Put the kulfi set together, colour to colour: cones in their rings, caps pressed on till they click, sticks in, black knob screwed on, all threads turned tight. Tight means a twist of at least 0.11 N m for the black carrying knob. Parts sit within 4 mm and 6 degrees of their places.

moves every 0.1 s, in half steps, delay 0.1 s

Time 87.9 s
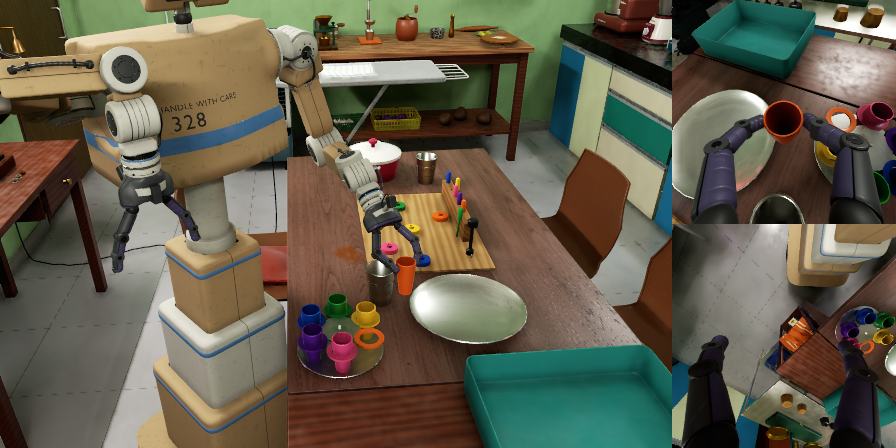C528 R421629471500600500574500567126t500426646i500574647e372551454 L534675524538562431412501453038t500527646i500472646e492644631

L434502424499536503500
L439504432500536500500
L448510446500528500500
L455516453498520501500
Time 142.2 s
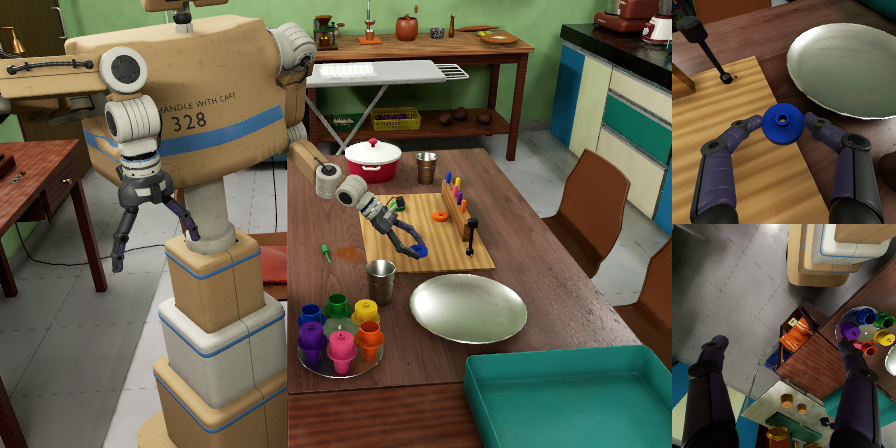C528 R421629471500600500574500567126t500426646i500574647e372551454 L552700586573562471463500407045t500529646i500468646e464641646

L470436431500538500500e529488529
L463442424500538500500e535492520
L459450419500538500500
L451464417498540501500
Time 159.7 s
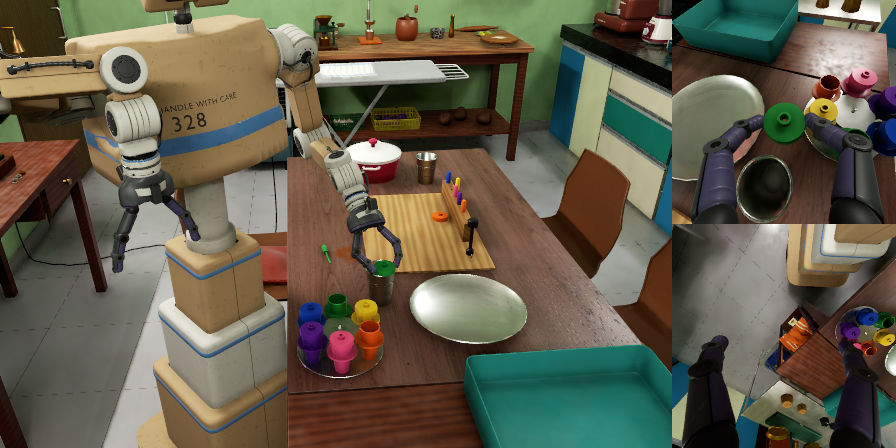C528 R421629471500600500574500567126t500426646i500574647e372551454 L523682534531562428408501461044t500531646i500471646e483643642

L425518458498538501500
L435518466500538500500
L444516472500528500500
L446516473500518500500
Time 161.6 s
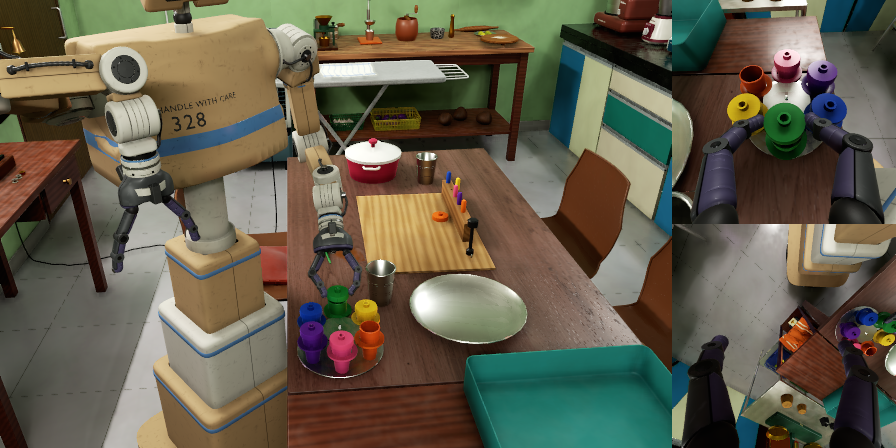C528 R421629471500600500574500567126t500426646i500574647e372551454 L499692526508562422401501490044t500531646i500471646e481644638

L499514503
L498514501
L498514501
L499512503
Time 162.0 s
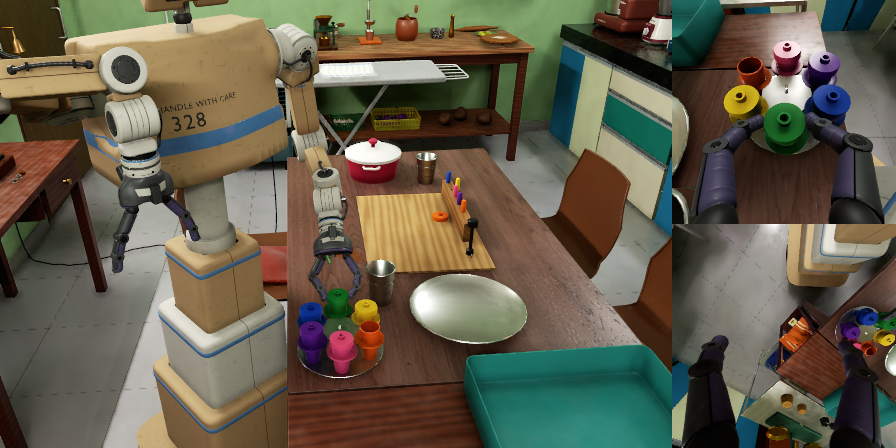C528 R421629471500600500574500567126t500426646i500574647e372551454 L499695527508562422401501490044t500531646i500471646e481644638

L499506503
hold
hold
Lt500493499i500511498
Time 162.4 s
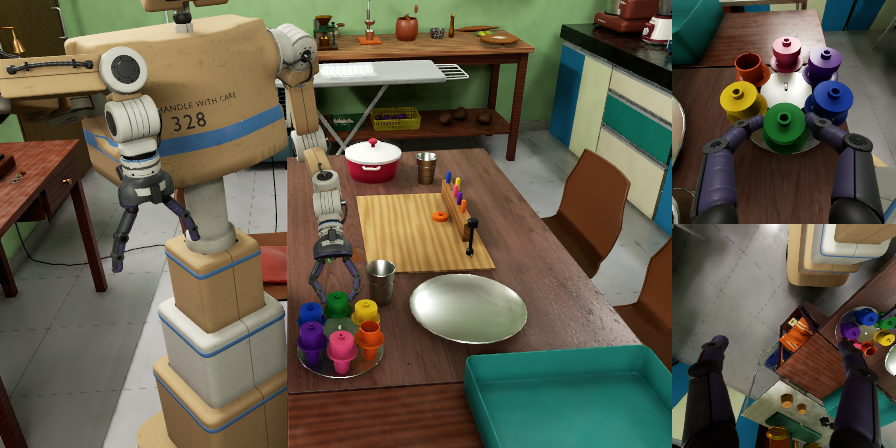C528 R421629471500600500574500567126t500426646i500574647e372551454 L499697527508562422401501490044t500531646i500471646e480645638

Lt500501500i500501500
Lt500502500i500498500
Lt500504500i500496500
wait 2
Li500498500
Li500498500
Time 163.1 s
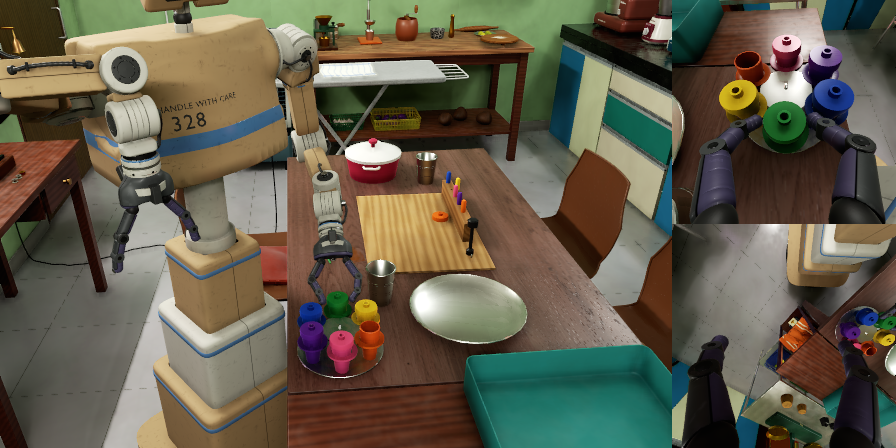C528 R421629471500600500574500567126t500426646i500574647e372551454 L499697527508562422401501490052t500536646i500467646e480645637

L498490501
L500478500
L512468504
L530466506
L539472508
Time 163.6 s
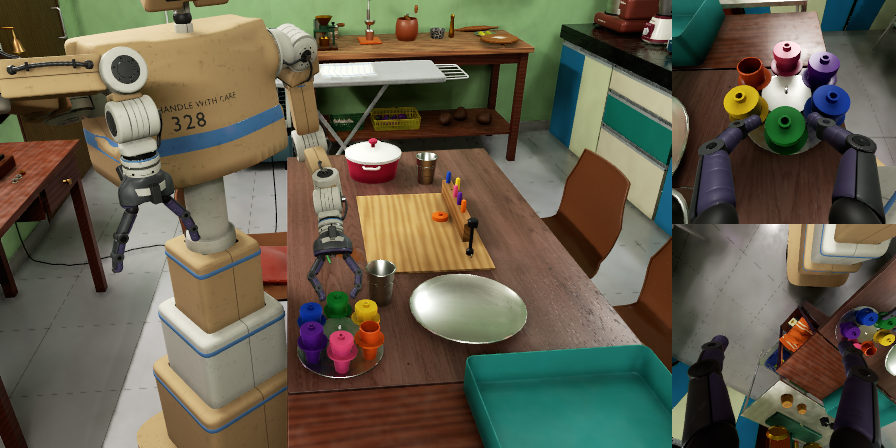C528 R421629471500600500574500567126t500426646i500574647e372551454 L499694527509562422401501490054t500536646i500465646e481644638

L539486508
L528500506
L512512504
L502518503
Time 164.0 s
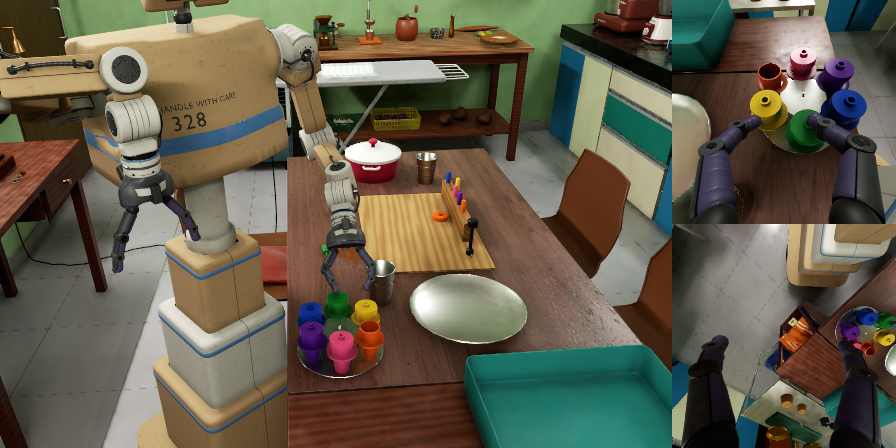C528 R421629471500600500574500567126t500426646i500574647e372551454 L507691528508562422401501490054t500536646i500465646e487643639

L498518504
L498520504
L499524506
L499528506t500502501
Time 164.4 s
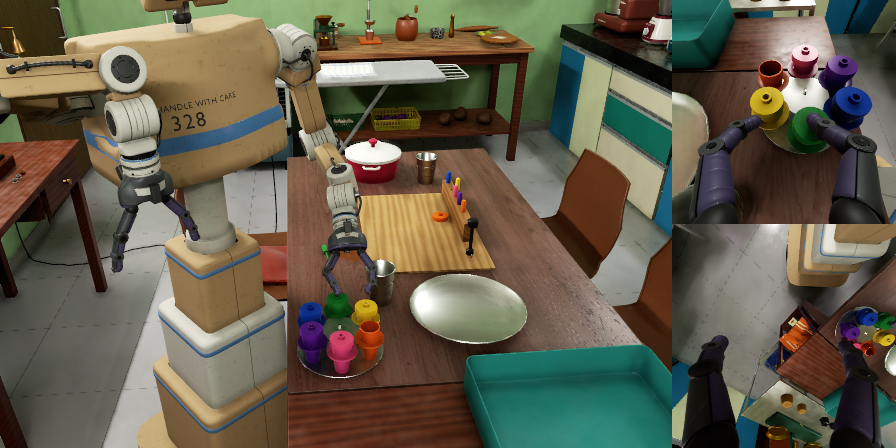C528 R420629471500600500574500567126t500426646i500574647e372551454 L507692528508560421401500490052t500534645i500465646e487643639

L498530508
L498530508t500503502
L497530507507502496500
hold
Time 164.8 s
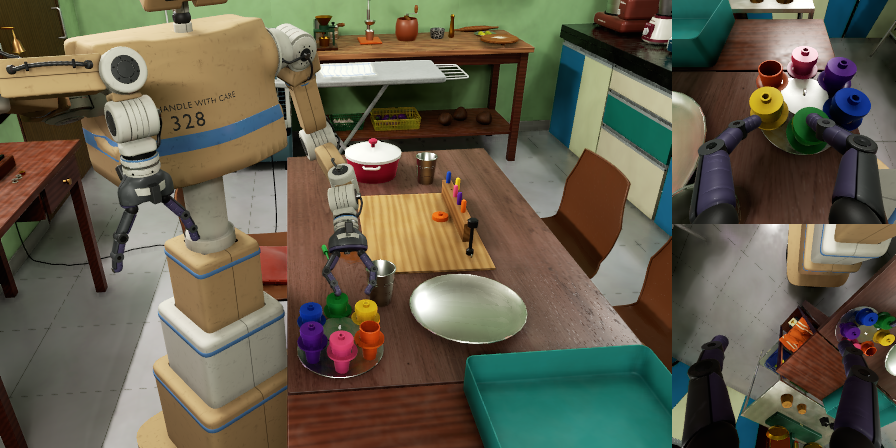C528 R420629471500600500574500567126t500426646i500574647e372551454 L507693528507559420401497490052t500534645i500465646e487643639

Lt500504502
hold
Lt500505502
L497532507
Lt500505503
L500498500500500500500
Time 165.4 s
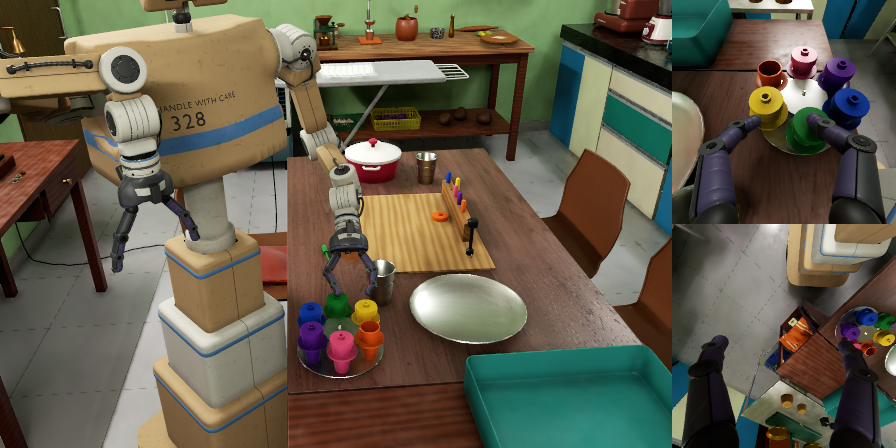C528 R420629471500600500574500567126t500426646i500574647e372551454 L507693528505559420401496490053t500535645i500465646e488643638

hold
hold
Lt500502500
Lt500501500
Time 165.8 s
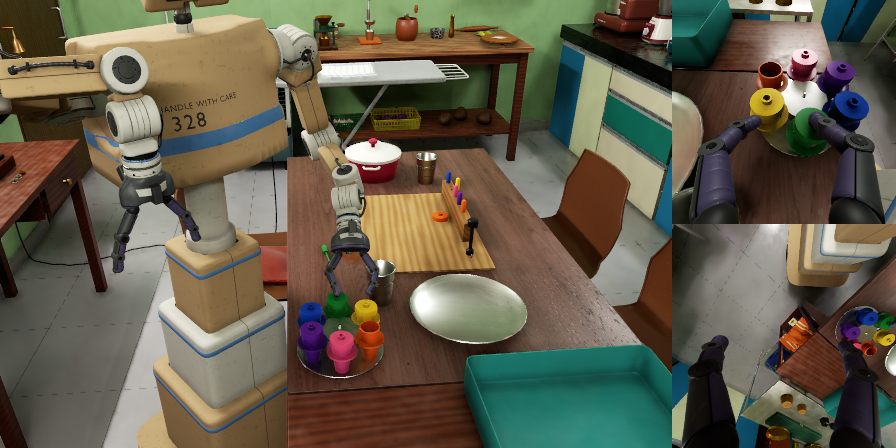C528 R421629471500600500574500567126t500426646i500574647e372551454 L508692528504559419401494490056t500538648i500465646e488643638

Lt500500499
L499502503
L503490505t500500499
L510474508t500503499i500496500
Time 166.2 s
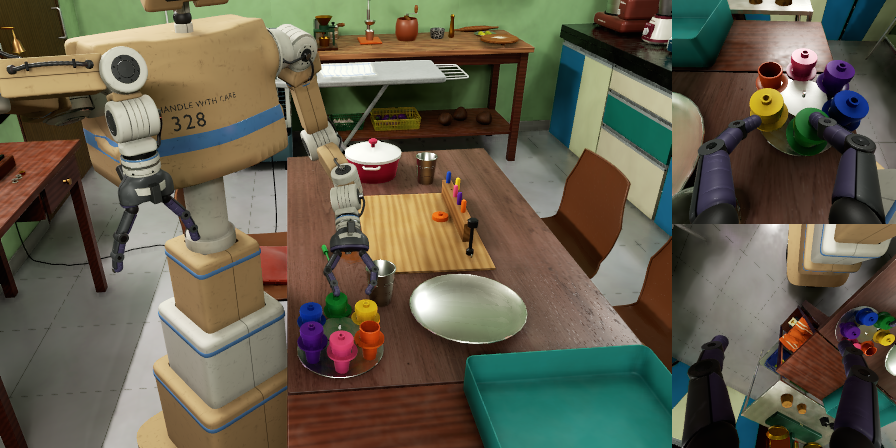C528 R421629471500600500574500567126t500426646i500574647e372551454 L508692528505559419401495490056t500538647i500465646e488643639

L525464517501494497500
L545462528500488500500t500501500
L552470533500478500500
L558476534500468500500t500499500
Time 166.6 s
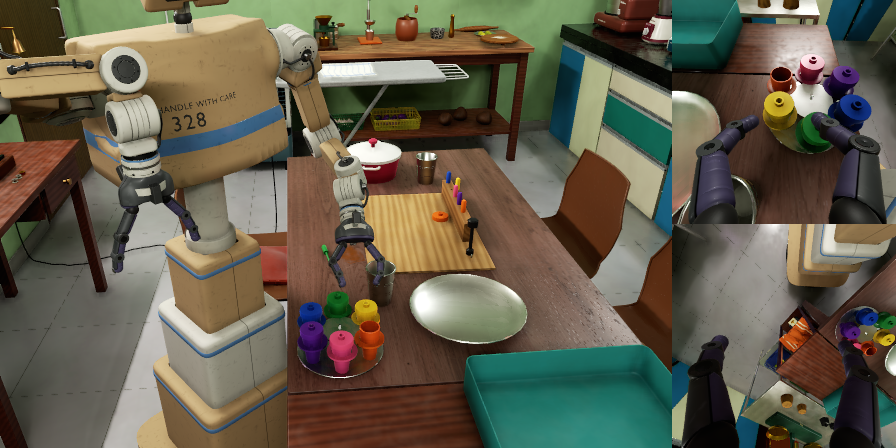C528 R421629471500600500574500567126t500426646i500574647e372551454 L513687531508559420401496486062t500540646i500462646e490642642

L564482540502464499500
L575484549502462499500
L583488558502462499500
L585490564501462497500e491492520
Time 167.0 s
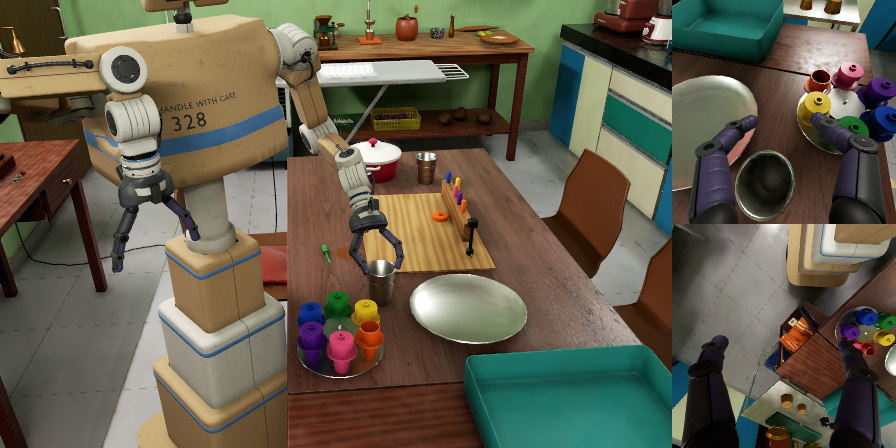C528 R421629471500600500574500567126t500426646i500574647e372551454 L527683539527560425407496463061t500539646i500462646e487640646

L582496571502460499500e490492521
L580500575502460499500
L575502578502462499500
L571504583502462499500
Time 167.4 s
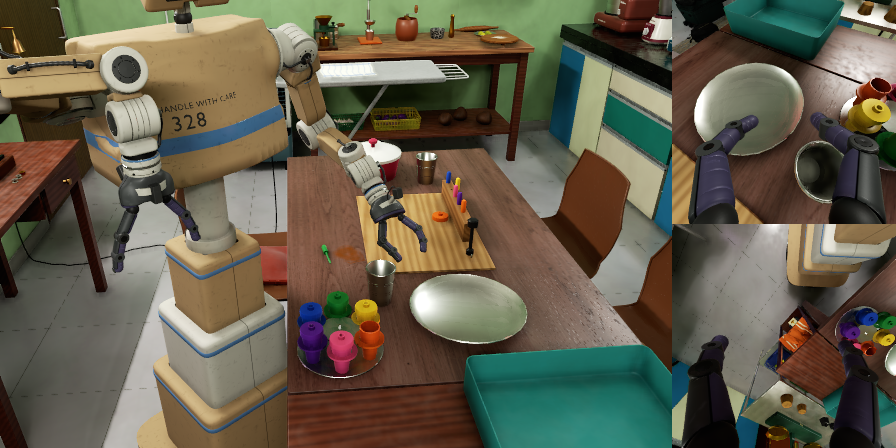C528 R421629471500600500574500567126t500426646i500574647e372551454 L545682553546560435420496440061t500539646i500461646e485639651

L566504586502460499500
L563504590502460499500
L559504591502462499500
L556504593501462497500e489496509
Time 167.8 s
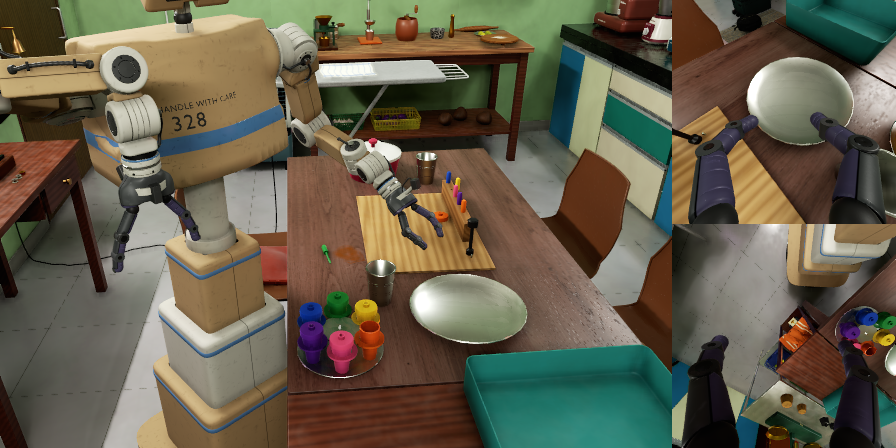C528 R421629471500600500574500567126t500426646i500574647e372551454 L559683571562561450439497421061t500539646i500461646e481638653

L550504599502462499500e488494510
L544504600502464499500e487496509
L539504601502462499500e483498504
L535504606502462499500
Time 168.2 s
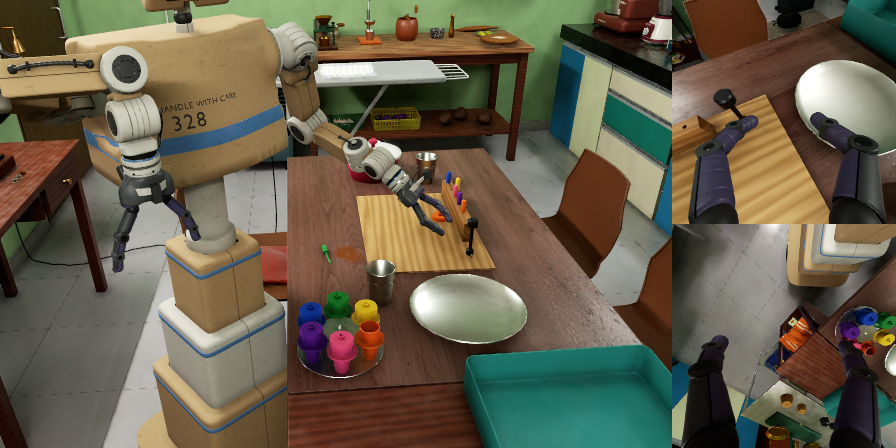C528 R421629471500600500574500567126t500426646i500574647e372551454 L570684591573561468461498408061t500539646i500461646e479636656

L531502606502462499500
L525504608502462499500
L520504608502462499500
L515502607502464499500e492498505
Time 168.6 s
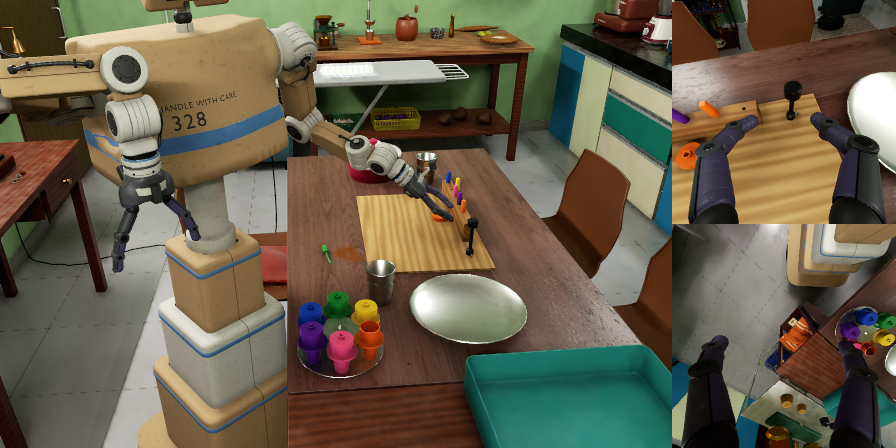C528 R421629471500600500574500567126t500426646i500574647e372551454 L577686613579561489487498401061t500539646i500461646e475636657

L509502606502464499500e493496507
L503504608502464499500
L499508605502462499500
L498510599503464501500
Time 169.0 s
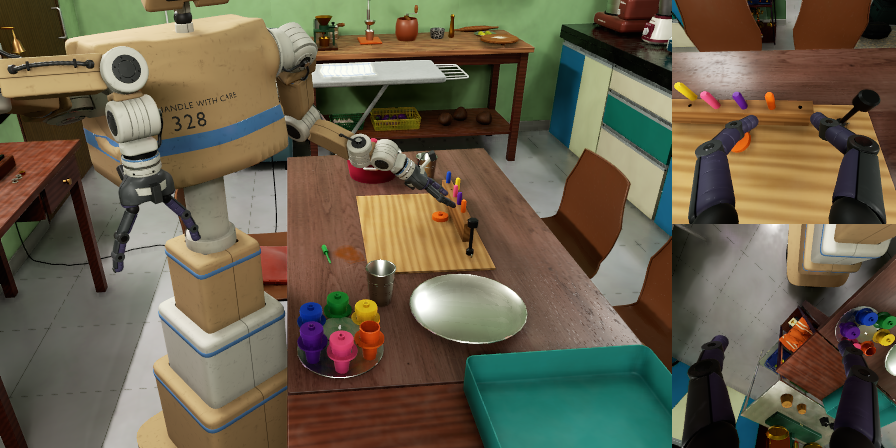C528 R421629471500600500574500567126t500426646i500574647e372551454 L580687636579560509512499401061t500539646i500461646e473635658

L498516585503470501500
L497526569502476499500
L497542547e511506491
L497552525500494500500e514508489
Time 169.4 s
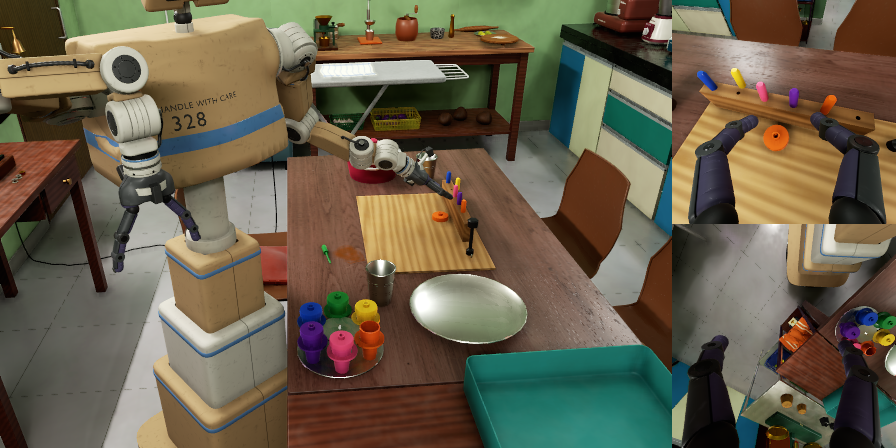C528 R421629471500600500574500567126t500426646i500574647e372551454 L579691655575560527534500406061t500539646i500461646e473636656

L499552513e516510485
L498544504
L497524499
hold
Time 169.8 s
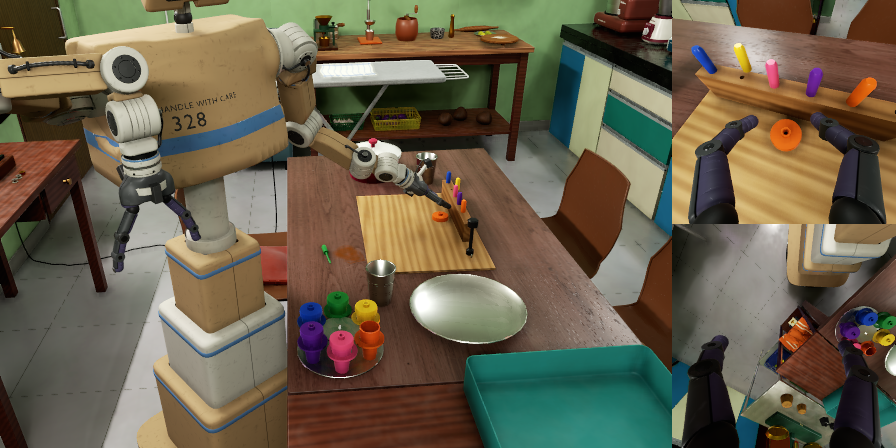C528 R421629471500600500574500567126t500426646i500574647e372551454 L579702658574560529536500407061t500539646i500461646e476638653

hold
hold
hold
L500510500
L500524500
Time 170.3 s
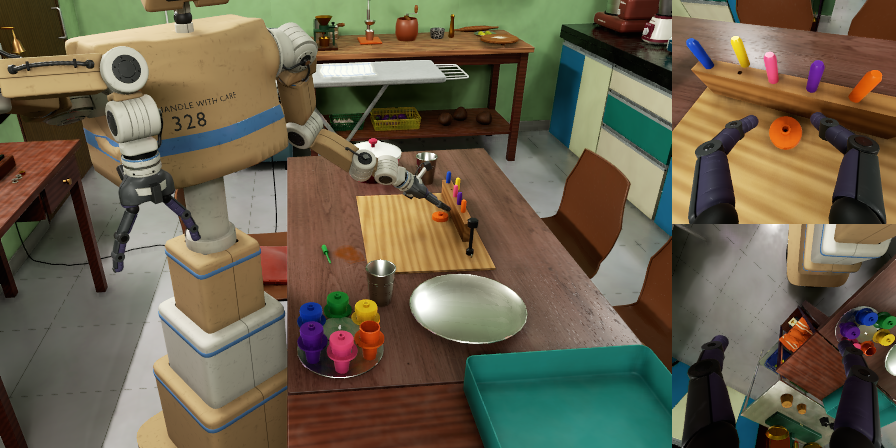C528 R421629471500600500574500567126t500426646i500574647e372551454 L579703658574560529536500407061t500539646i500461646e476639652

L497536499
L497540499
L497536499
L499528498t500495500i500505500
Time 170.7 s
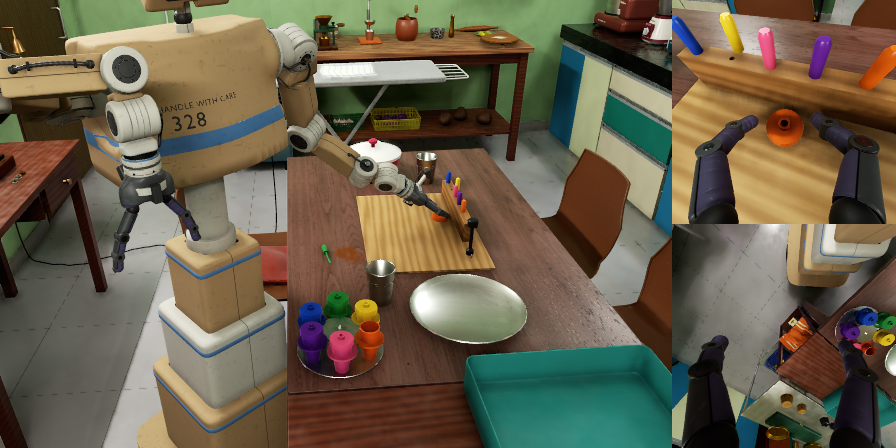C528 R421629471500600500574500567126t500426646i500574647e372551454 L579710658574560529536500407061t500539646i500461646e478640649

L498514501
L498506501t500495500i500505500
Lt500495500i500505500
Lt500495500i500505500
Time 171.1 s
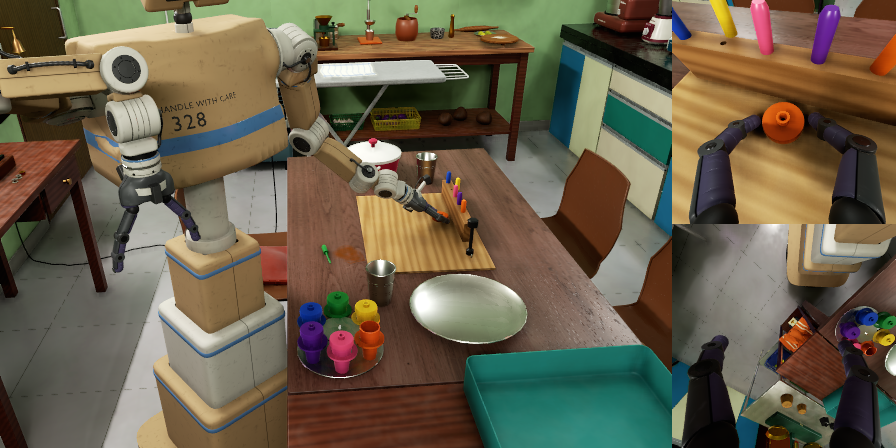C528 R421629471500600500574500567126t500426646i500574647e372551454 L580714658575560529536500407055t500537646i500465647e480641646

Lt500495500
Lt500495500i500505500
Lt500494500i500505500
Li500505500
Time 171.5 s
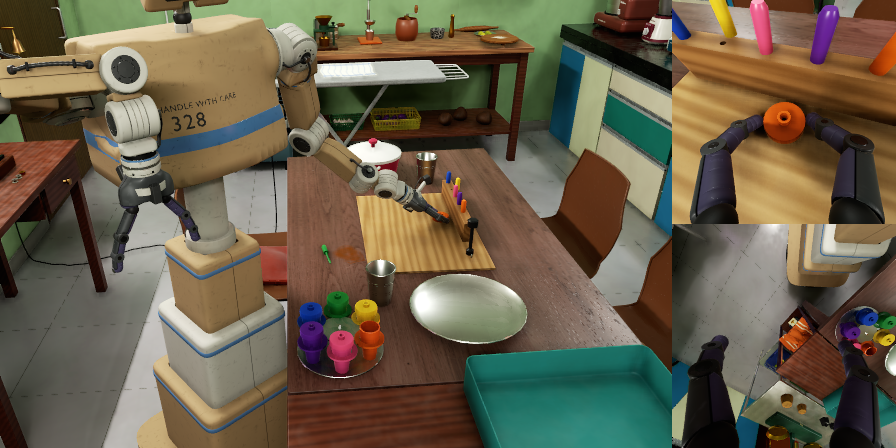C528 R421629471500600500574500567126t500426646i500574647e372551454 L580714657575560529536500407049t500534646i500468647e480641646

Lt500497499i500503499
Lt500492498i500511498
Lt500487496i500518495
Lt500485496i500521494
L497500502i500521494
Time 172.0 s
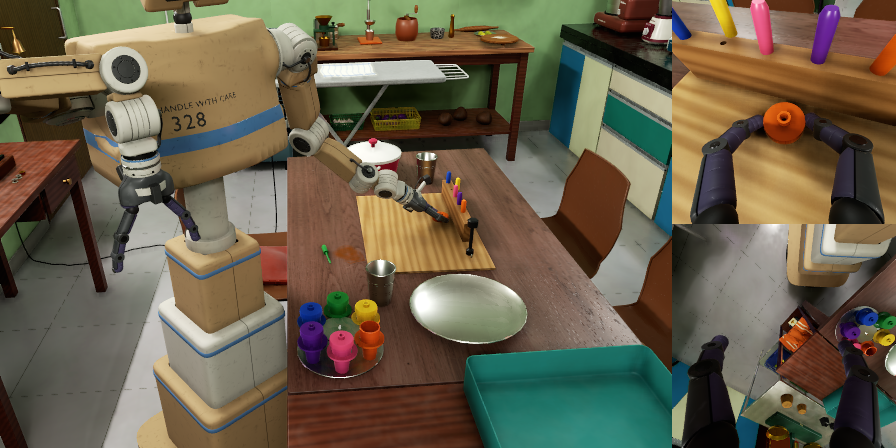C528 R421629471500600500574500567126t500426646i500574647e372551454 L580714658575560529536500407045t500531646i500470646e480641646

L498486501
L498464501
L498428501e477482539
L497404499e471476547
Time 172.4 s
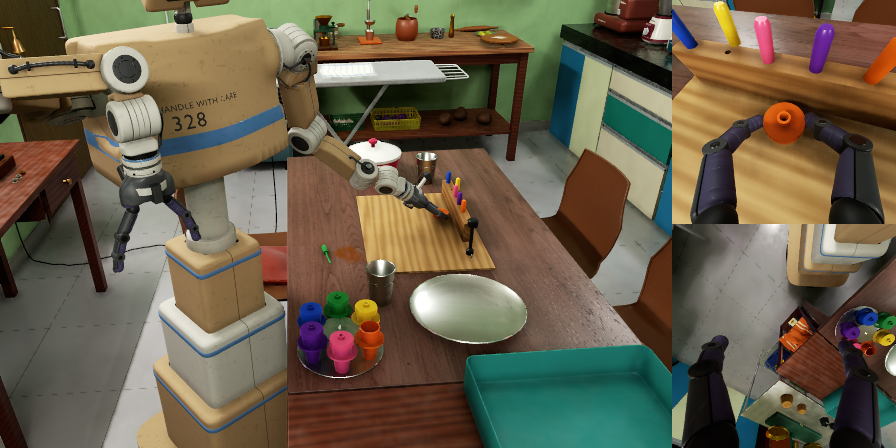C528 R421629471500600500574500567126t500426646i500574647e372551454 L579709658574560529536500407044t500531646i500470646e479641648

L497396488500504500500e473474544
L495406470500510500500e477480531
L494434439500520500500e486488519
L494464411500528500500e494496506
